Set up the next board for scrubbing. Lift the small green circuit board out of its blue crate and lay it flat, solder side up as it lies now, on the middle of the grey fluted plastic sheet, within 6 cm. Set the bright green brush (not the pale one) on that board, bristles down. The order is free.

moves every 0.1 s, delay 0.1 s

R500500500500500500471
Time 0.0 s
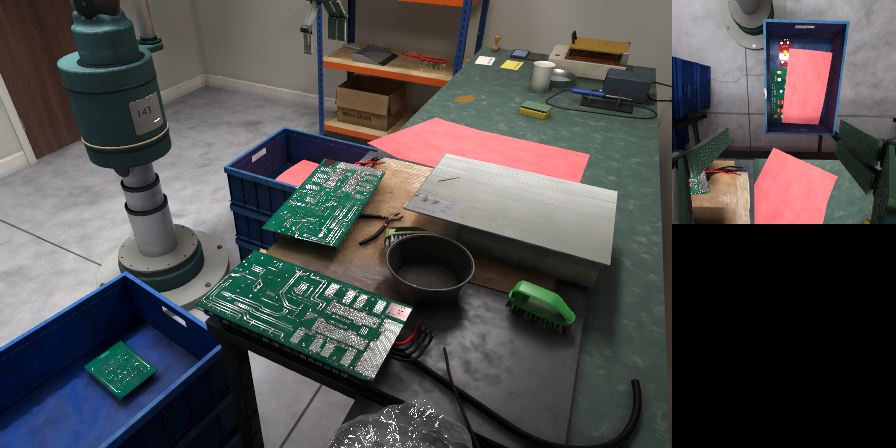C535 R486602627500600500546500589164e363431637

R496501495
R491501487
R484502477
R479502470500501501500
R475503464
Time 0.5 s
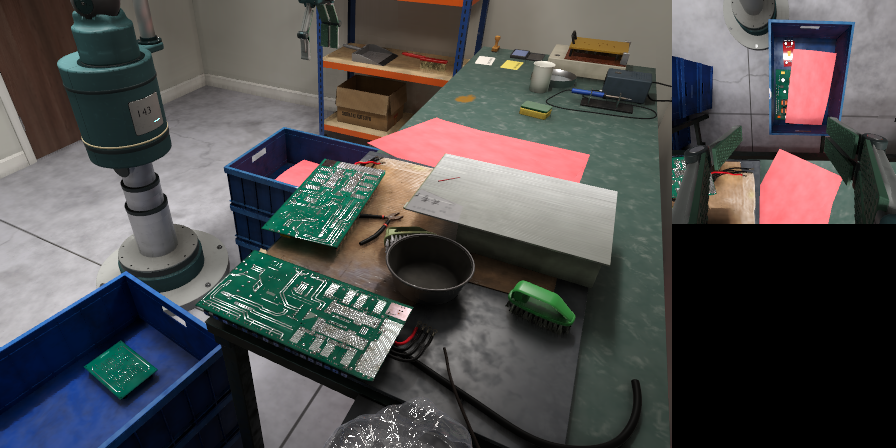C535 R481602620500600501547500589135e361431635

R472504459500501502500
R469504456
R470504455500501502500
R469504455
R470504455499501503500
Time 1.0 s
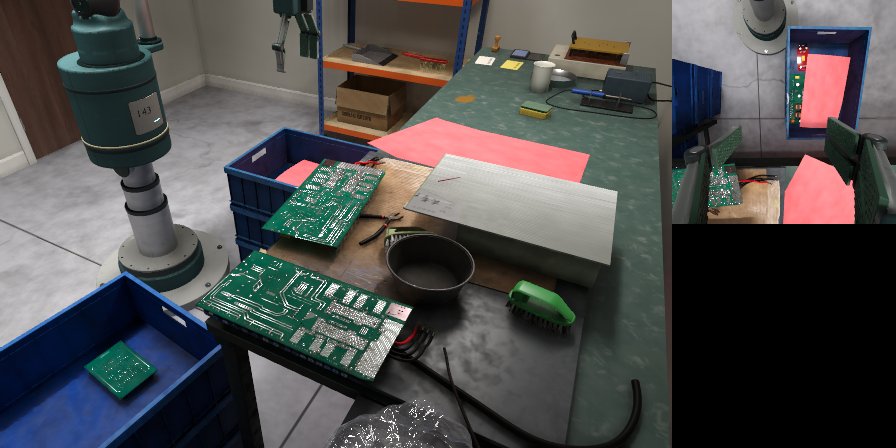C535 R466604596499600503548498588135e354429629

R469503456
R469504455499501503500
R468504455499501503500
R470504454498501503500
R470504455498501503500
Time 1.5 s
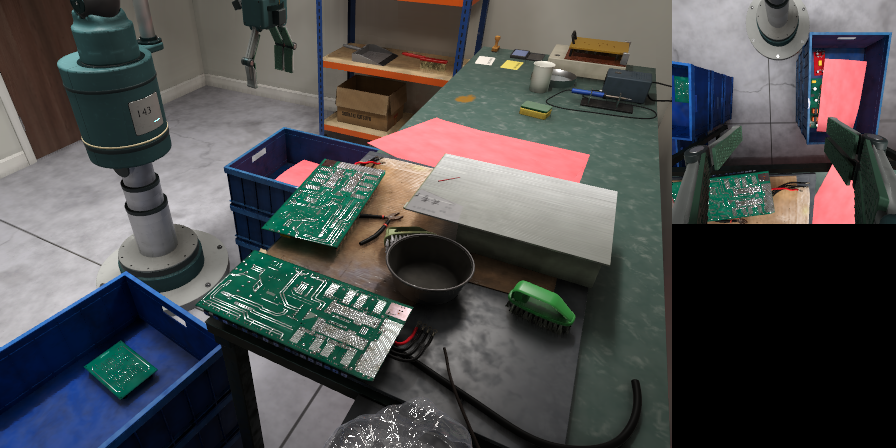C535 R449607572496600505550497587135e350428622

R469504456499501503500
R469504455499501504500
R469504455499501504500
R469505454499502503500
R469504455499502503500
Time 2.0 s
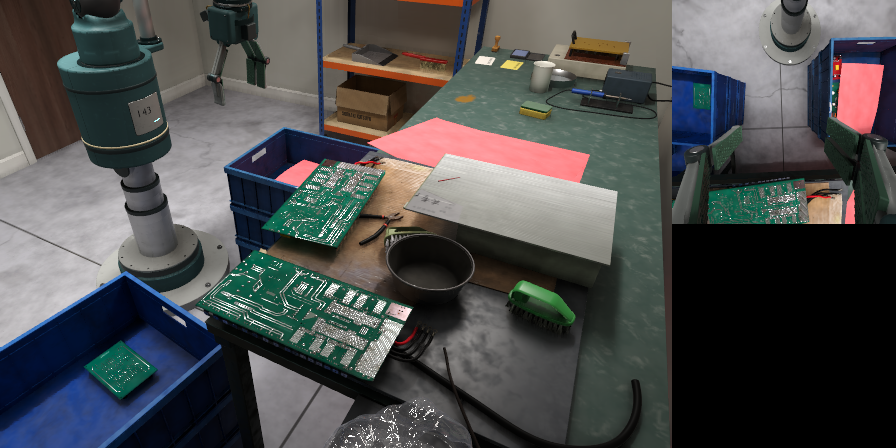C535 R432609547493600507551497586135e348429614

R470504455499501504500
R469504454
R469504455498501503500
R469504456499501504500
R470504455499501504500
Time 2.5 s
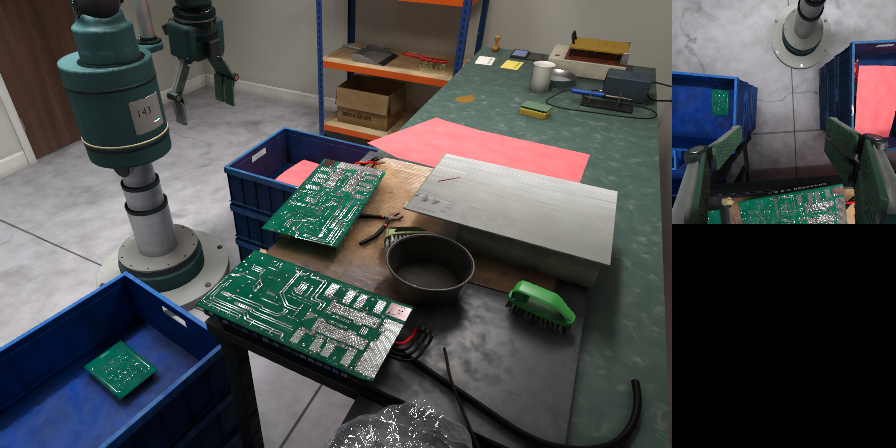C535 R415611523491599509554498584135e347432603

R470504454499501503500
R469504455499501503500
R469505454499501503500
R469504455499501503500
R469504455499501503500
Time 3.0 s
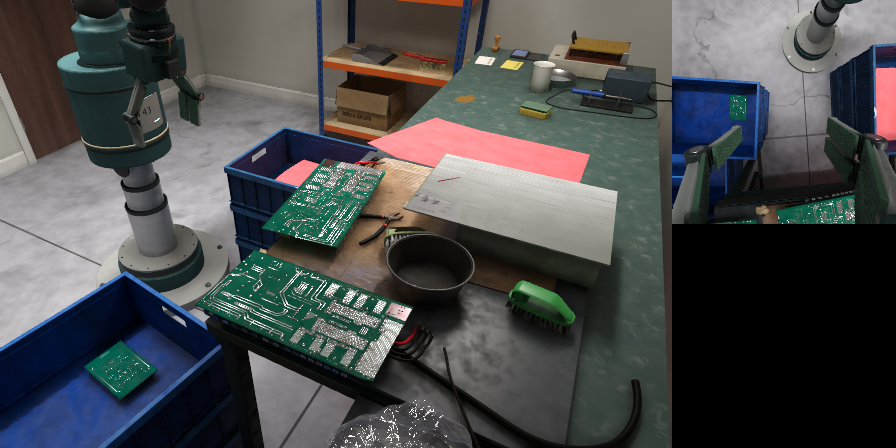C535 R398613498488599511555498583135e346436589

R470504455499501504500
R470504455
R470508455499501503500
R470514456
R472522458499500503500
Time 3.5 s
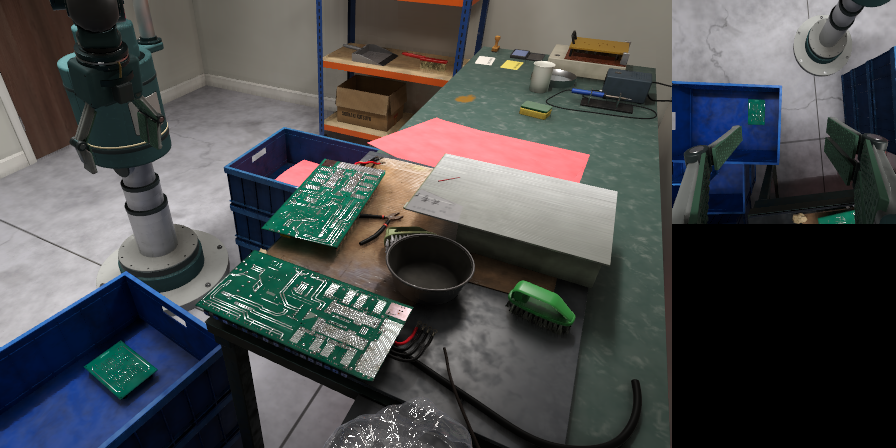C535 R382617474485598513557498582135e344442574

R474529463
R478536467499501502500
R481541471499501502500
R484545475
R486548480499500502500
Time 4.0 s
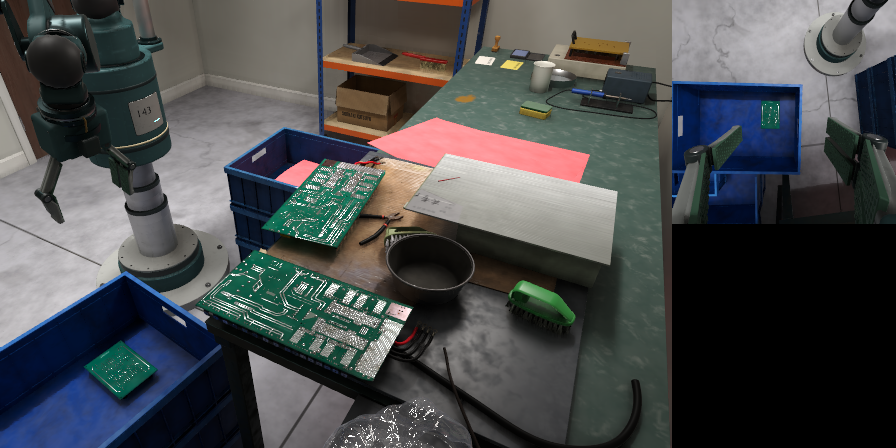C535 R369636455483598514558499581135e344455553

R489549483
R492551485
R492551488
R493552490
R495552493500500500500
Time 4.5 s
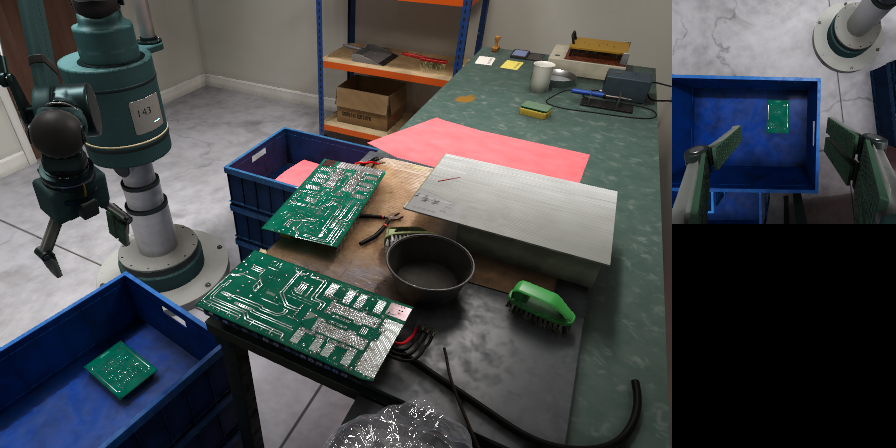C535 R364664447482597513558500581135e347474534

R496552494
R497552495
R498553496
R499553497
R499552498
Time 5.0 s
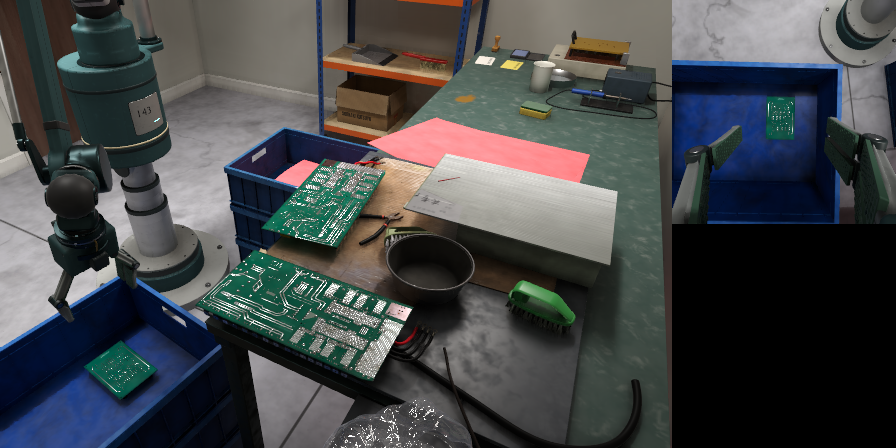C535 R362694444482597513558500581135e350496519

R499551499
R500550499
R500544500
R500537500
R500528500
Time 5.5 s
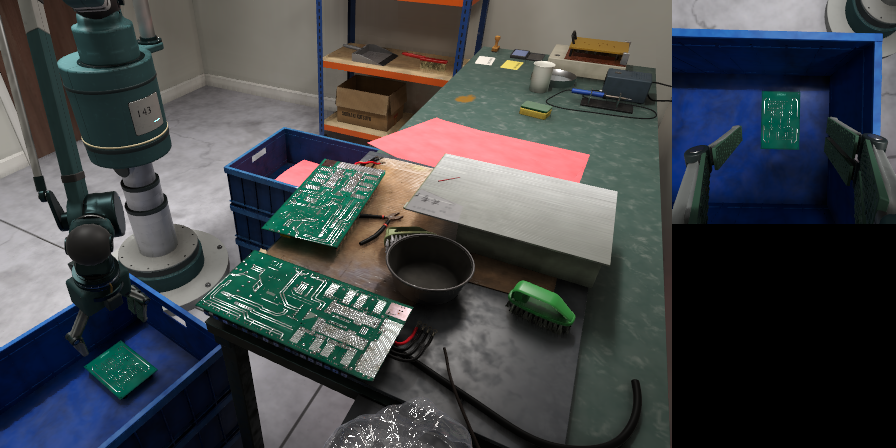C535 R361721444481597513558500581135e353519508

R500520500
R500511500
hold
hold
hold
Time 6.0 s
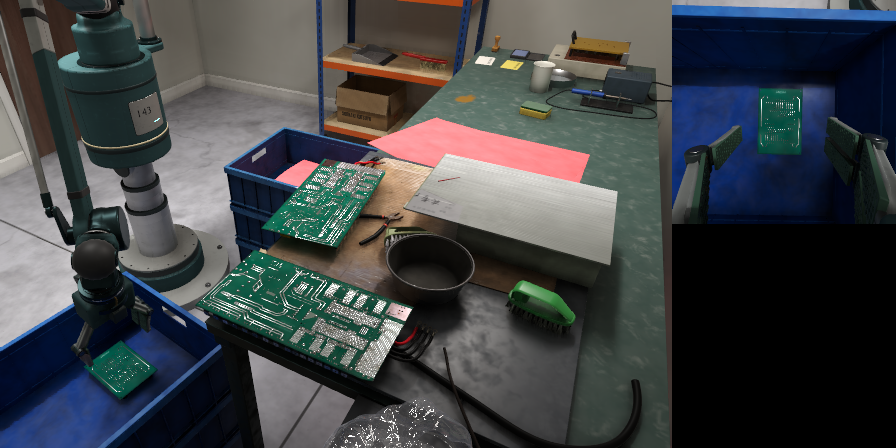C535 R361728444482597513558500581135e353528506

R500503500
R500509500e500509500
R500517500e500517500
R500524500e500523500
R500523500e500523499
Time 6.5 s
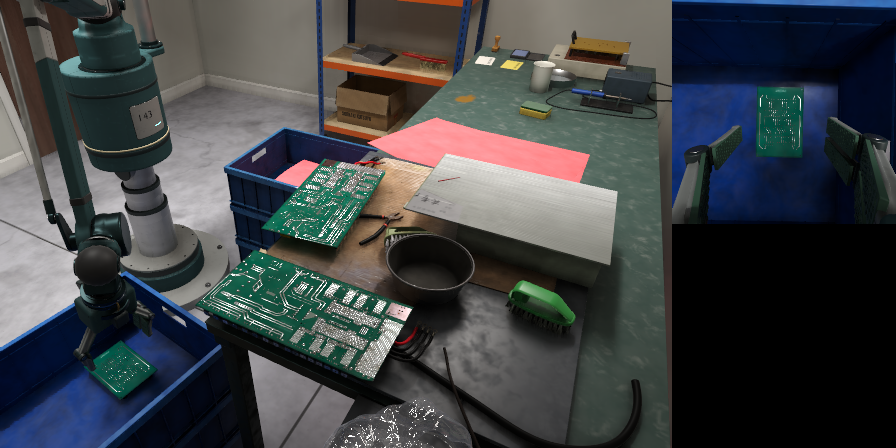C535 R361734444482597513558500581135e353532505

R500521500e500521500
R500520500e500520501
R500518500e500518500
R500515500e499516501
R500510500e500511502
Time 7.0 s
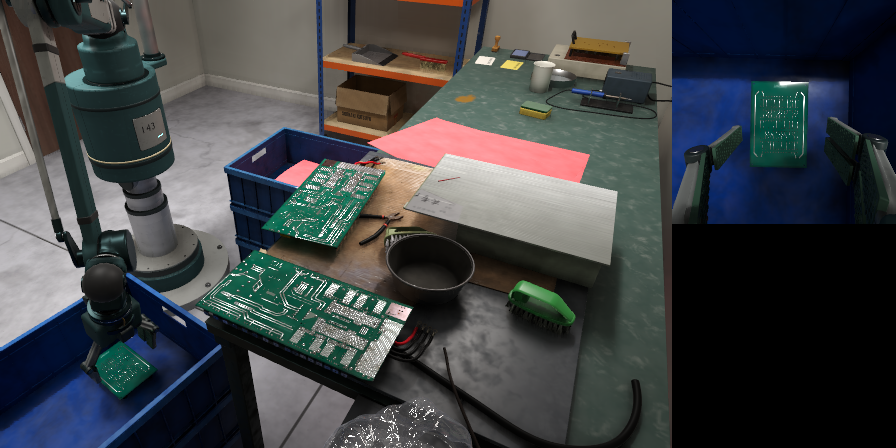C535 R361744443482597513558500581135e354543505

hold
hold
hold
hold
hold
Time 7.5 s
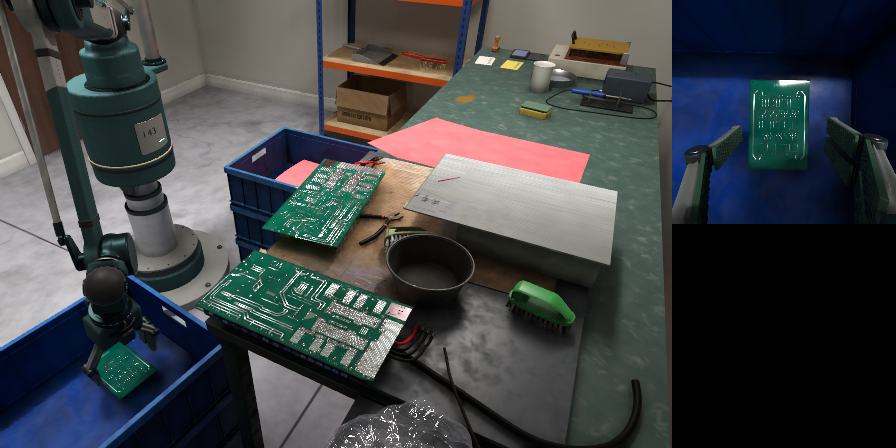C535 R361747444482597513558500581135e353546506

R502505495
R503509490
R503513490
R502513494
R501513497
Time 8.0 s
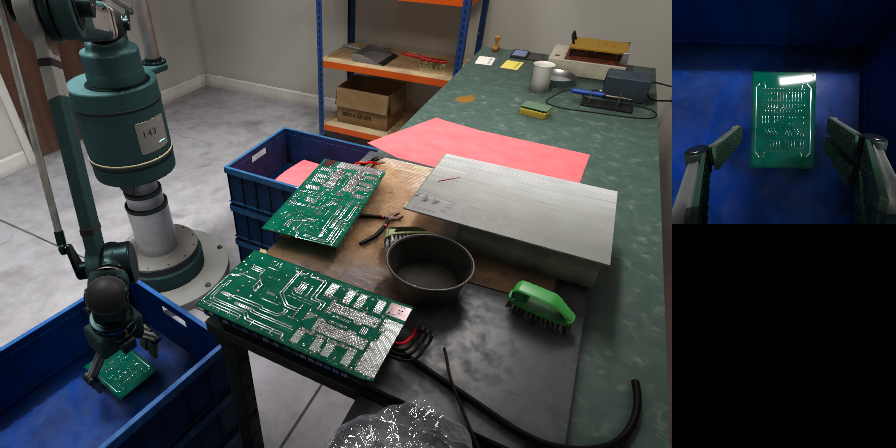C535 R363751440482597514558500581135e354550504

R500509499
hold
R500501500
hold
hold
R500500500500500500460
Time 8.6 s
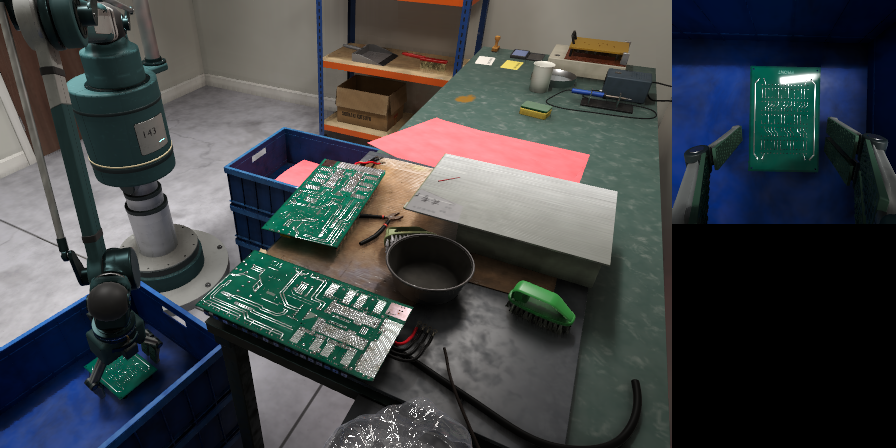C535 R363754440482597513558500581135e354554503

R500500500500500500460
R500500500500500500460
R500500500500500500460
R500500500500500500475
hold
R500495500
